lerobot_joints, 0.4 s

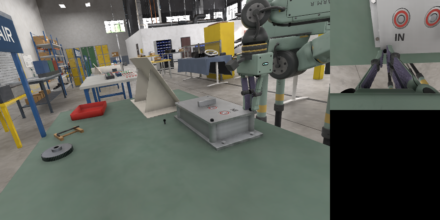R joints -75 111 67 133 59 91 -38, 534 6 954, 0 0 -100, -41 -91 0, 8. Torso joints 615. Base. Camera 1068 248 1139, -60 -74 -30, -75 65 -12
{"j1.pos": -75.4, "j2.pos": 111.1, "j3.pos": 67.1, "j4.pos": 133.3, "j5.pos": 59.2, "j6.pos": 90.9, "j7.pos": -38.1, "grip.pos": 6, "t1.pos": 614.8, "forward.pos": 0.0, "left.pos": 0.0, "turn_left.pos": 0.0}

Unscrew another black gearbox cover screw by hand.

{"j1.pos": -74.5, "j2.pos": 111.4, "j3.pos": 67.1, "j4.pos": 133.3, "j5.pos": 59.1, "j6.pos": 90.6, "j7.pos": -92.9, "grip.pos": 0, "t1.pos": 613.7, "forward.pos": 0.1, "left.pos": 0.0, "turn_left.pos": 0.0}
